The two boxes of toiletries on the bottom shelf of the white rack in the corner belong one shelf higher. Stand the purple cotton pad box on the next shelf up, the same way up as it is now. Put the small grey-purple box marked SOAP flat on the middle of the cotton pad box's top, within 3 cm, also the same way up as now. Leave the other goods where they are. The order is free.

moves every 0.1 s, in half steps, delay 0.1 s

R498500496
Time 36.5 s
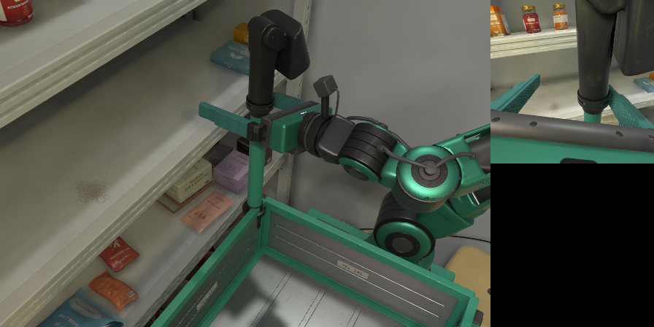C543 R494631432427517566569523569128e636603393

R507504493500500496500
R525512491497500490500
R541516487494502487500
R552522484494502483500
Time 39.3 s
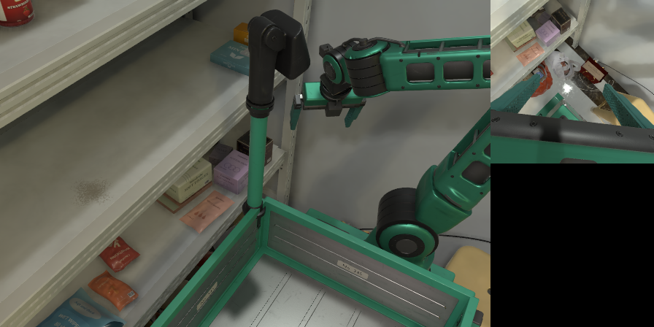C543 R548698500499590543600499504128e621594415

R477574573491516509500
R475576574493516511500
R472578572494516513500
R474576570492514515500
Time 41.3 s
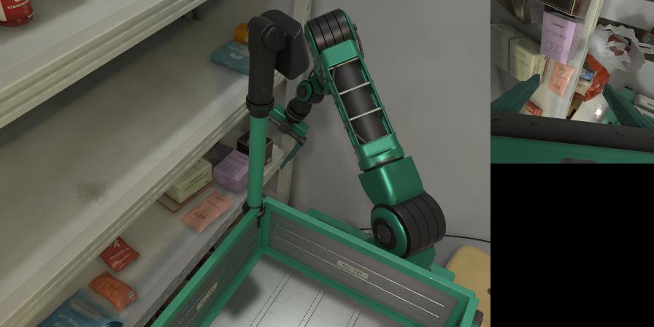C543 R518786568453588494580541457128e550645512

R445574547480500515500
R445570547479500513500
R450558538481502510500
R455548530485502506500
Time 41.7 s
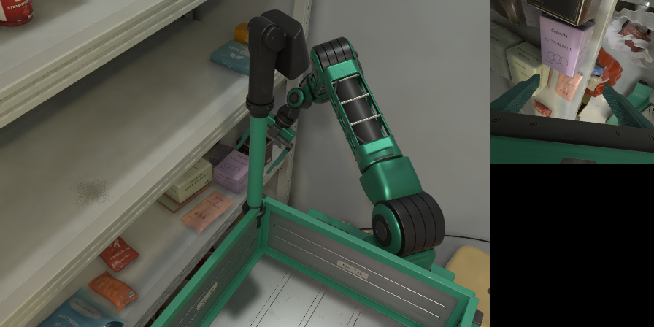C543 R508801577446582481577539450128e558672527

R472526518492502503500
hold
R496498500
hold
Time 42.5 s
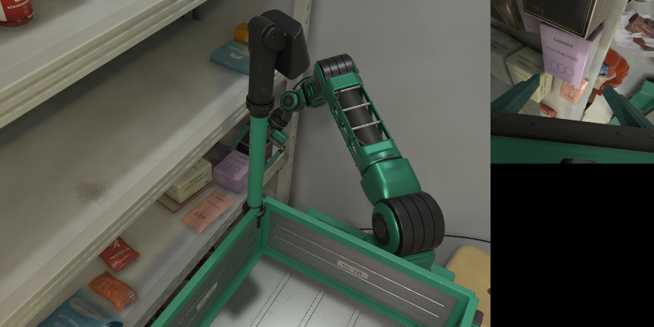C543 R504805580444580478576539448128e560680529

hold
hold
hold
R496500498
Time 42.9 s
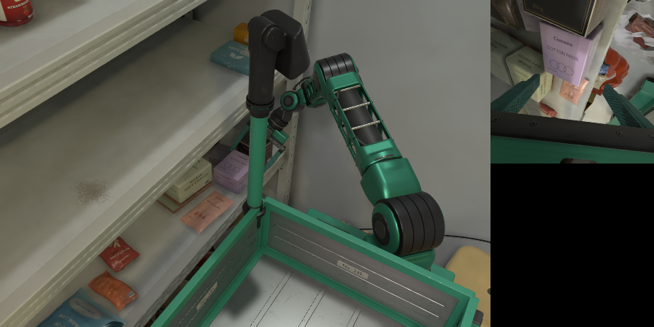C543 R504805580444580478576539448128e560679529

R484510504496500498500
R471524508490500497500
R461532511485500494500
R455534510485500490500
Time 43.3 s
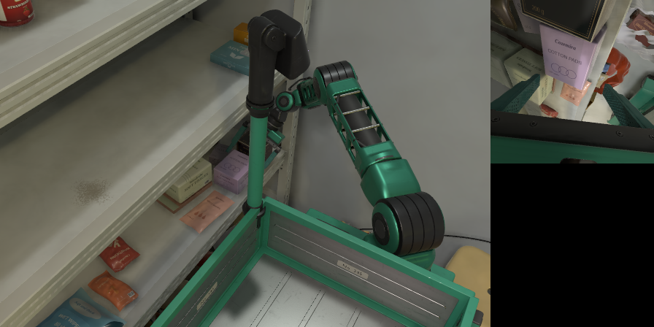C543 R499809582447580473577533446128e562691532

R463532507486500488500
R474530503490502485500
R486528502494502485500
R488526497496500484500
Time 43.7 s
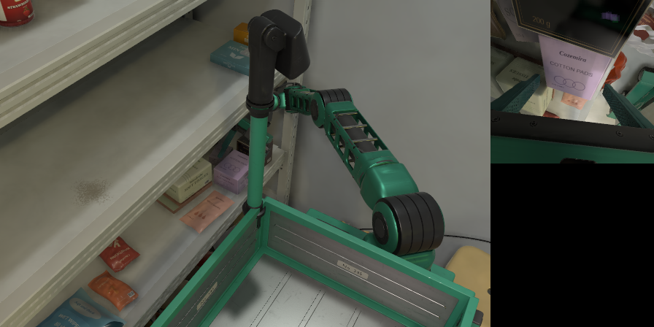C543 R493816584455583466580520443128e561711532

R496528497498500484500
R499526494500500486500
R502528496502500486500
R502528496502500484500
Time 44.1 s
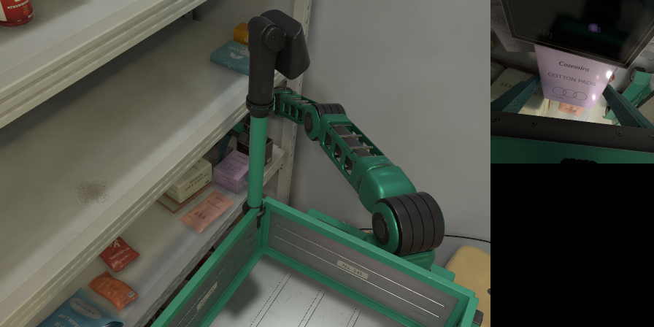C543 R493823585465587465582510443128e558720530

R500526496504500483500
R503526496504500485500
R503524496505498487500
R505520493505498489500
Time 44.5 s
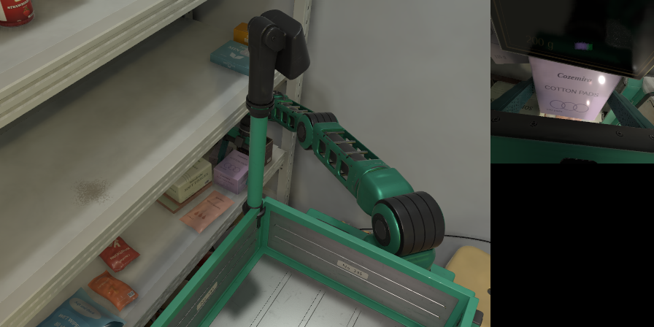C543 R493829585475591466582502443128e553727527

R503510494505500493500
hold
hold
R503496492500500500496
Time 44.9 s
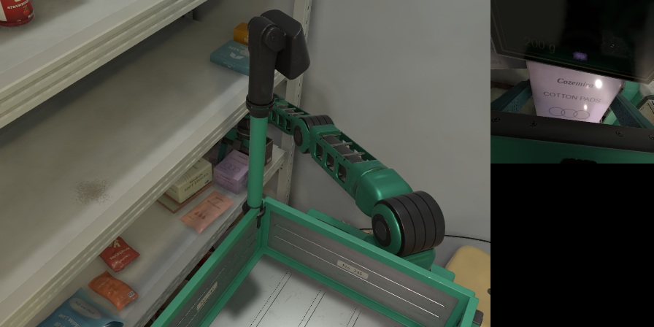C543 R493831586477592468583501444128e552727527

hold
hold
hold
R501496492500500500496
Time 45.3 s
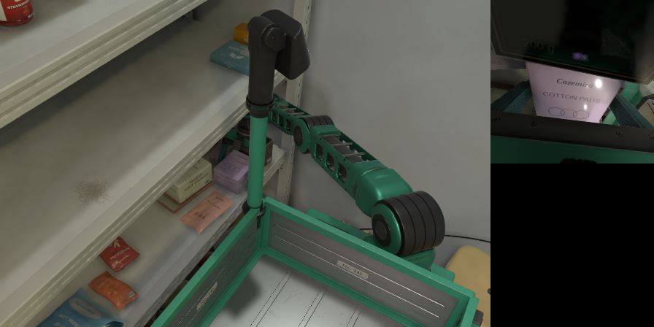C543 R493831585477592468583501444124e552727527

hold
R503496492502500500496
hold
R501496492500500500496
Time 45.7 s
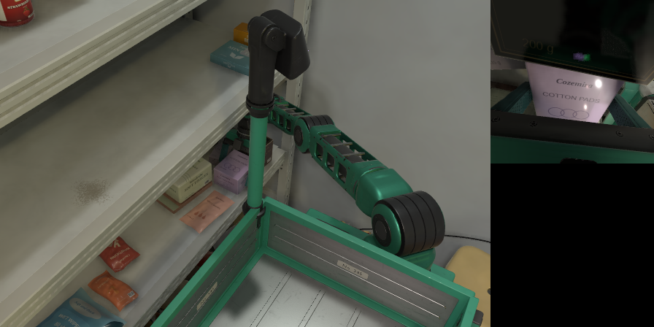C543 R493831586477592468582501443118e552726527

hold
R503496492500500500496
hold
R501496492502500500496
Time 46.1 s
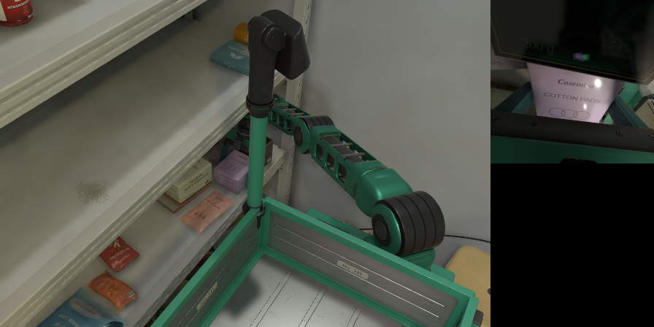C543 R493831585477592467583500444112e552727527

hold
hold
hold
hold
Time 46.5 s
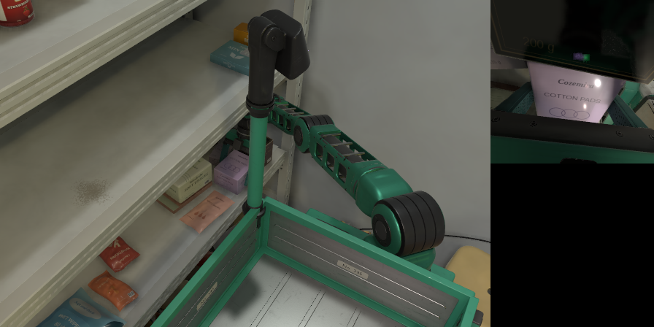C543 R493831585477592468582501443111e552727527

hold
R503496494
R503498494
hold
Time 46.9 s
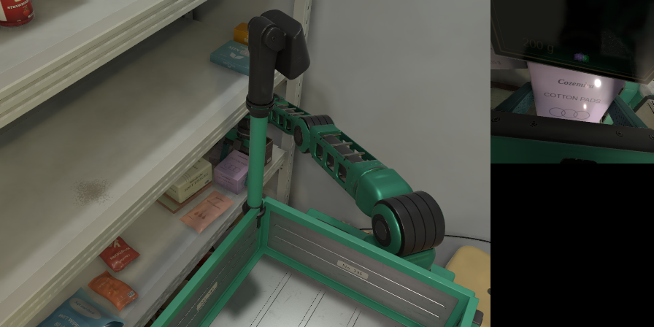C543 R493831585477592468582501443111e552727527

hold
R509490489
R518482484500500502500e521494510
R524476479498500504500e528486513
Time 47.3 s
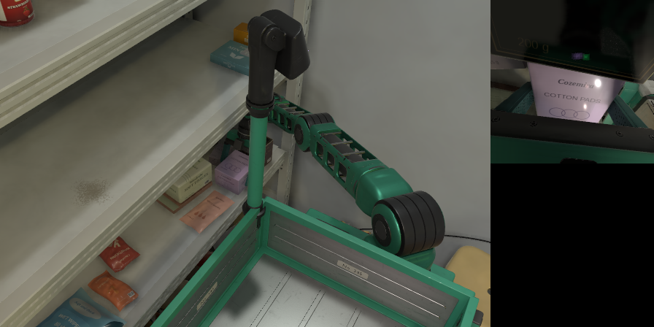C543 R495829585477592468582501443111e553724528

R527478475497500506500e528480513
R529478470495500507500e526474513
R531476470495500505500e524472511
R529474470497500504500e519474508
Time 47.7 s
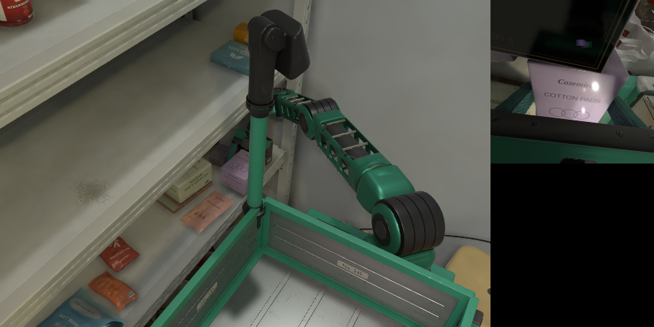C543 R501825580472590465582503443111e555712530

R527474475498500504500
R527474475498500504500
R525472475
R525470477498502502500
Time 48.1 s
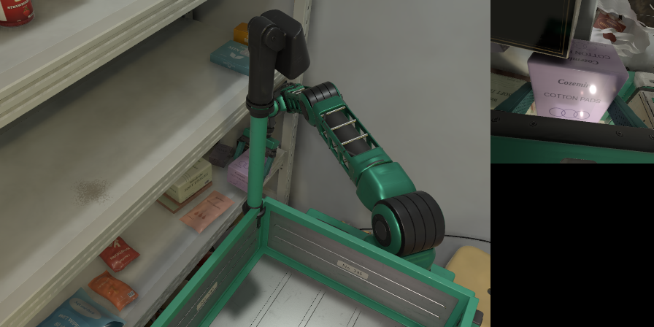C543 R507820576469589465581505442111e553699530

R525470477498500502500
R525468477498500502500
R523466477
R525462475500500502500
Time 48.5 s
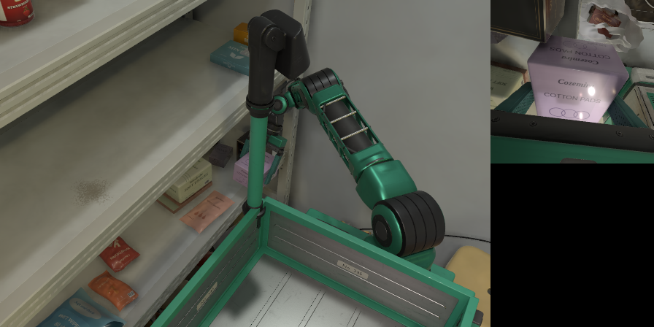C543 R512814572467588465581506441111e552688528

R527458475
R529448472
R530440468502498500500
R534426464
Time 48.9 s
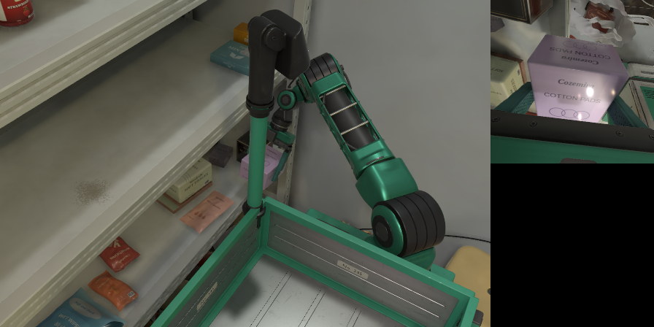C543 R519803567466588466581508442111e549674524

R536412461504498500500
R534404462504498498500
R530402462503498496500
R526398465503496496500e502434468
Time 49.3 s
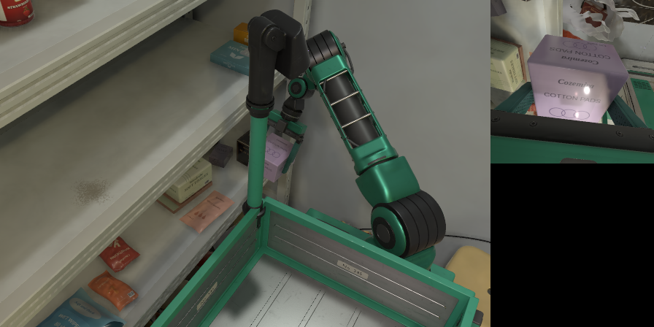C543 R526784559467589469581509442111e546653515

R522394467503496496500
R516396470503496496500
R513394472503496496500
R507394473503496496500
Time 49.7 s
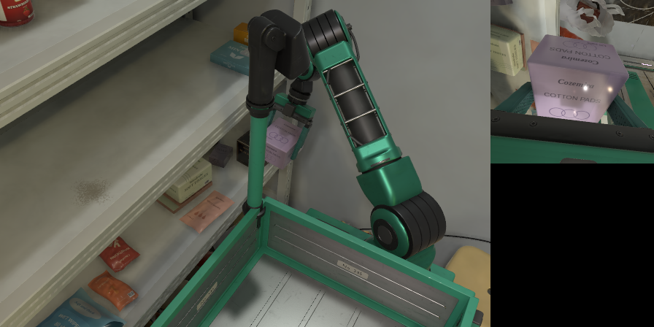C543 R530761553470591471583509445111e546634502

R503394475503496496500
R497390478503496496500e520458469
R492390483502496496500
R482394488500494496500e543468487
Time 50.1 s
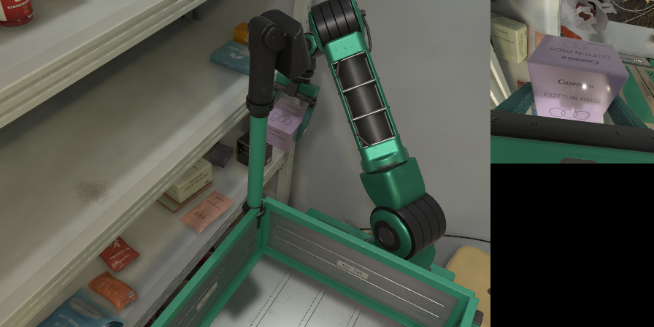C543 R530739549474593473585508447111e548621489

R475396493e558474499
R460402501498496498500e564486514
R449416508498498498500e565504534
R437434516496500497500e555526558
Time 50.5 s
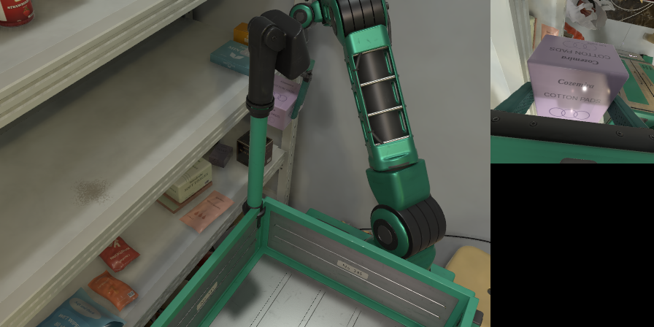C543 R522718549477593471586505450111e559614487

R430454521496500498500e547544573
R423472527e540560584
R418482534498502500500e529574589
R412496535498504500500
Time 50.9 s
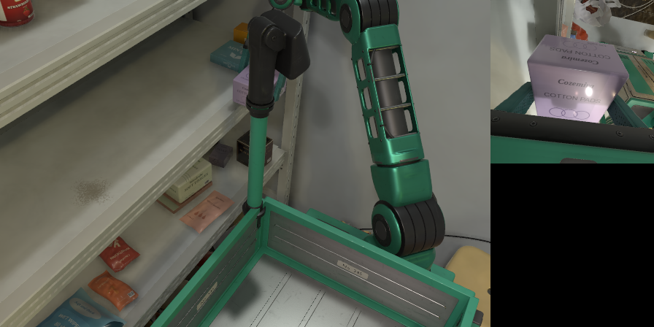C543 R506711556479593469586503449111e565622498

R411504533498504500500
R419510530498502500500
R423512531498502500500
R435510526498502500500
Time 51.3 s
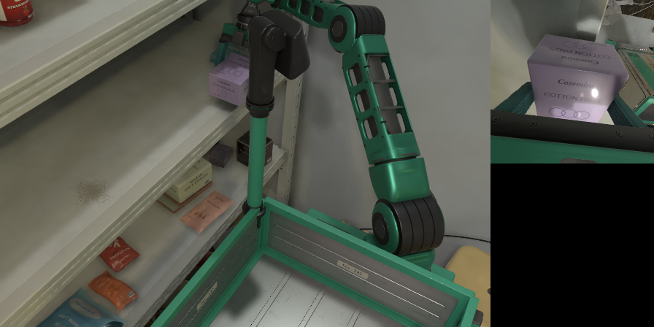C543 R489712563479592467585501448111e561639512

R448508520498502500500
R469504508
R490502499
hold
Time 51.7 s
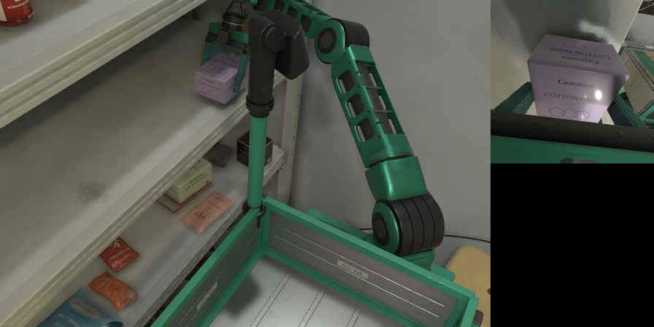C543 R482713567479592467585500447111e558647516

hold
hold
hold
hold
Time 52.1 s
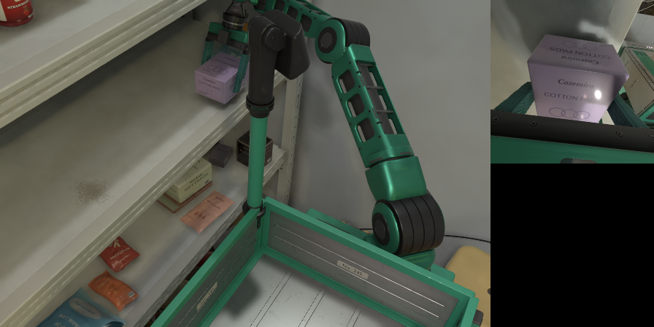C543 R482713567479592467585501447111e558647516

R497498494
hold
hold
hold
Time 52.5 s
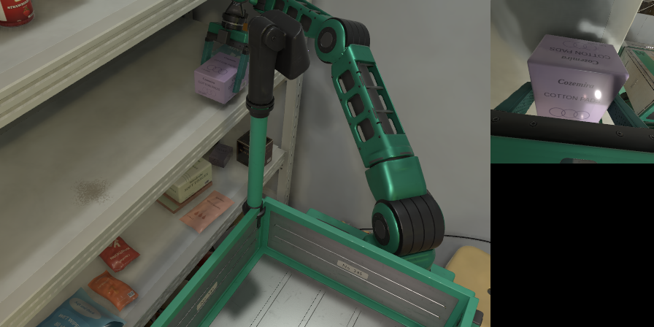C543 R482713566479592467585501447111e557647516

R502514496
R502526496
R500526496
R498516496
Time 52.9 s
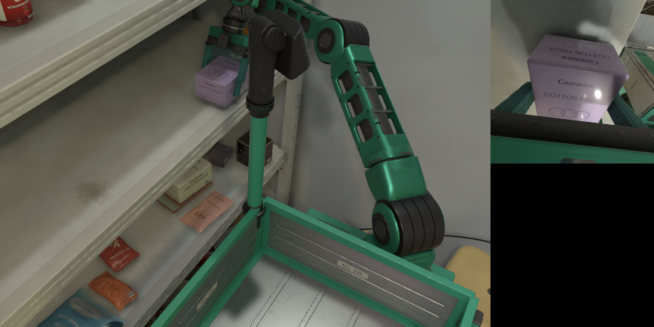C543 R482717566479592467585501447111e557647516

R498508496
hold
R500500498
hold
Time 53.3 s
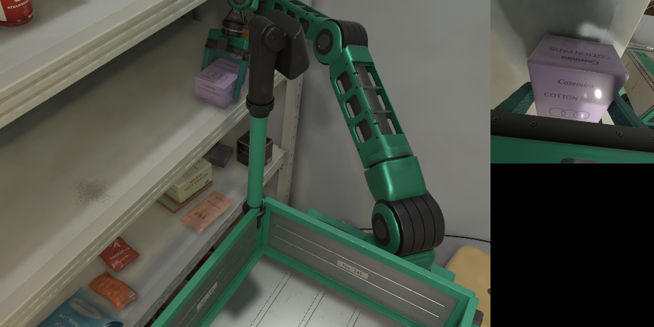C543 R482718566479592467585500447111e556647516

R500502498500500500517
hold
hold
hold
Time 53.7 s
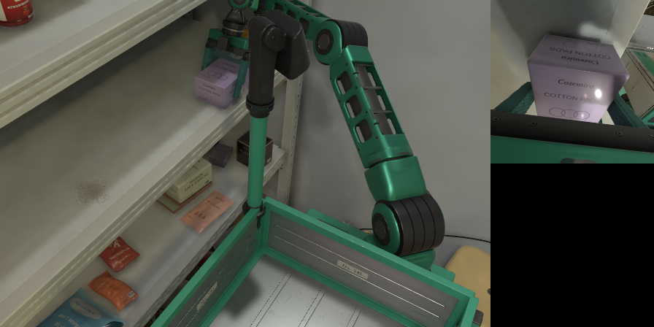C543 R482719566479592467585500447128e556648516

hold
R500498496
hold
hold
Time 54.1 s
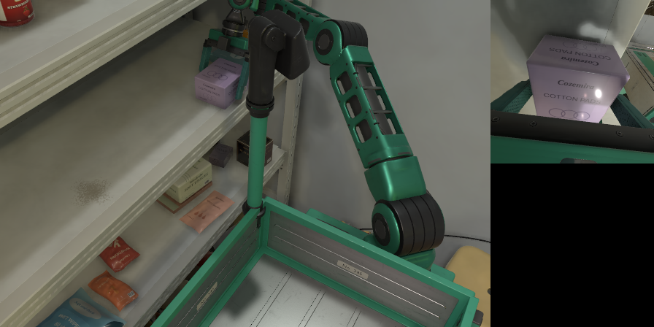C543 R482718566479592466585500447128e557648516

hold
R500484500502500504500
R503466506505502509500
R505458509507504511500
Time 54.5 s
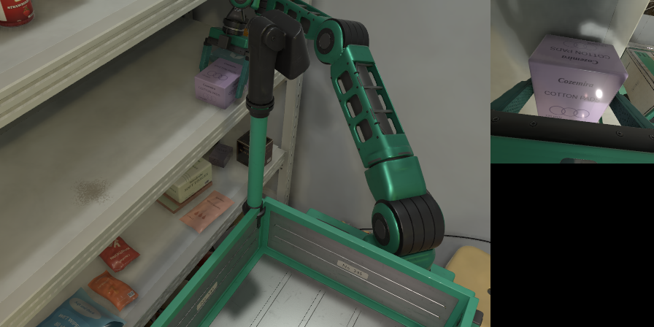C543 R482715567476592468584504446128e558645515

R507460511507504511500
R509460511508506513500
R511460511508506515500
R515464510508508515500
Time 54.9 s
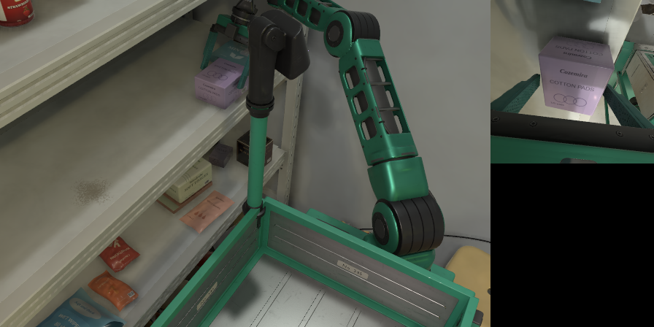C543 R485706570466590475581515444128e563638511

R522470511508510517500
R533472510508514517500
R545478507508516515500
R561490505508520515500
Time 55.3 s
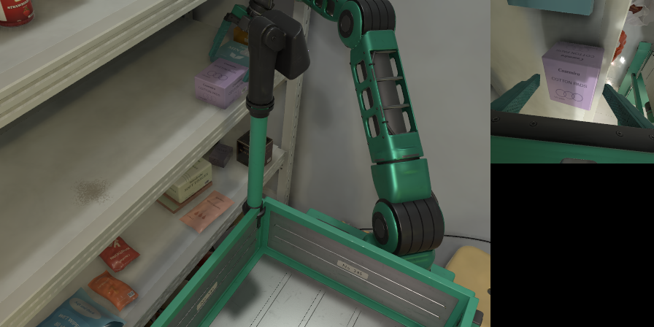C543 R492701573453587484573528437128e568625502

R575502503508522513500
R583514500505526509500
R582526498503528508500
R578536495503526508500
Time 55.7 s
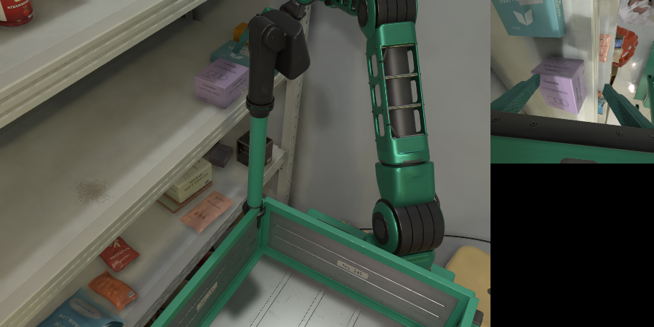C543 R509704574443582497557537426128e574612489

R577546491501526506500
R577558489498528504500
R573568489497530504496
R568576492495528505500
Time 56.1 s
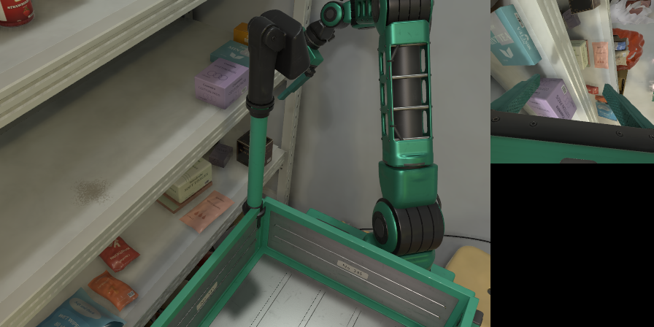C543 R525716572440579509538539416128e578607483

R558582495493528505500
R539584503491524505500
R525584509491524505500
R510590519491522505500e501562578
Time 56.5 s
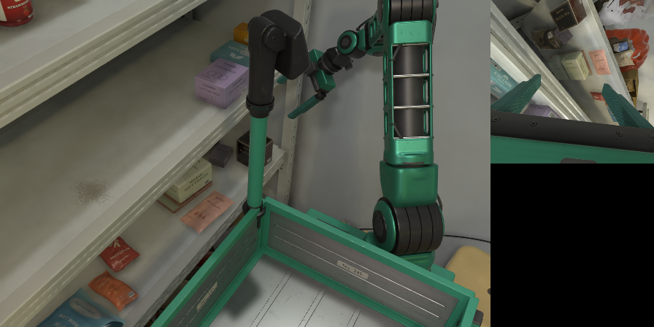C543 R535734573438577515519534408124e581612489

R497588523491520505500
R483588528491518505500
R474580533491516505500
R463582541491514505500
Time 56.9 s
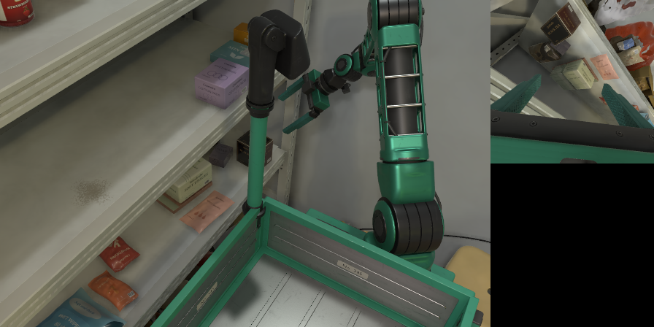C543 R532753579437576518506527404124e579623503

R457582543493512505500
R449580542492512503500
R445578545492512503500
R441576543492510503500
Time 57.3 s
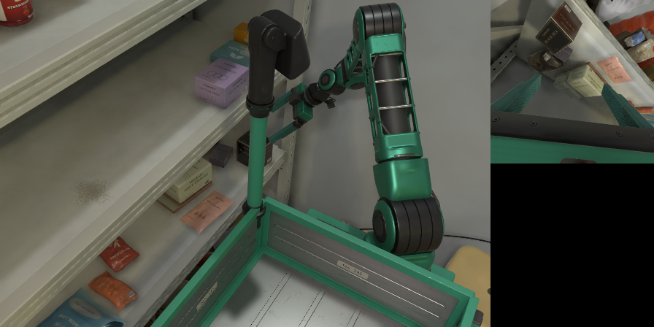C543 R522771589436575518496520402124e575639515

R443574543494510501500
R439572544494510501500e474602550
R439570544494510501500
R439574542494510499500
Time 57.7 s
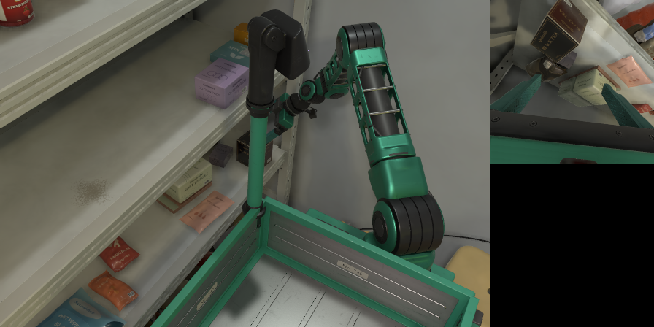C543 R510788599437576518489514402124e569657524

R438574540494510499500
R446566535494508499500
R455556528496508498500
R462544521496506498500
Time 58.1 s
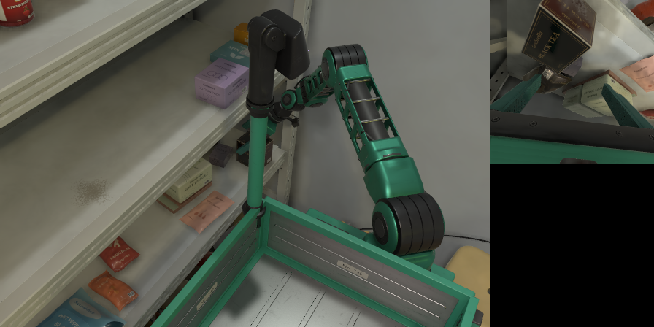C543 R498803607439577517484509402124e563674529

R475530513498504498500
R489514507
hold
R500498498
